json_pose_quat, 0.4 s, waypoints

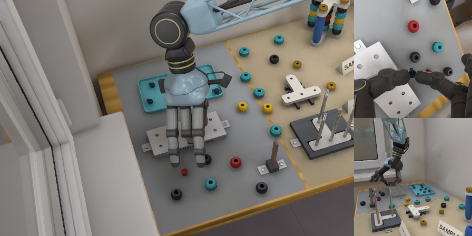R 574 354 849, -40 -7 -91, -84 44 33, 7, tips 0 -17 159, 30 95 176, 0 13 161, -30 94 177. Base. Camera -47 462 1715, 62 -6 -78, -19 -98 -8
{"arm": {"position": [0.574, 0.354, 0.849], "rotation": [0.191, 0.523, -0.827, -0.079], "gripper": 0.007, "thumb": [0.000, -0.017, 0.159], "index": [0.030, 0.095, 0.176], "middle": [0.000, 0.013, 0.161], "ring": [-0.030, 0.094, 0.177]}, "base": [0.000, 0.000, 0.000]}

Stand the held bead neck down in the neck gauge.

{"arm": {"position": [0.599, 0.436, 0.828], "rotation": [0.052, 0.685, -0.721, -0.083], "gripper": 0.000, "thumb": [0.000, -0.009, 0.154], "middle": [0.000, 0.000, 0.154]}}
